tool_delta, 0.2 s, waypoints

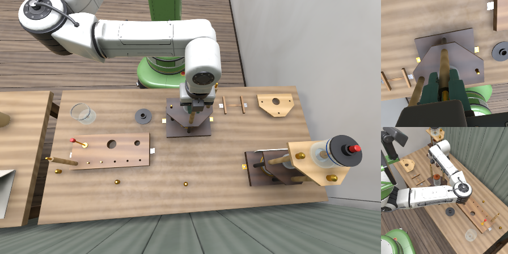R 47 522 237, 0 100 0, -100 0 -7, 17. Base. Camera 1541, 6 95 31, 100 -7 0

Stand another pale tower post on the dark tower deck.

R500500501500500500513 B500500500
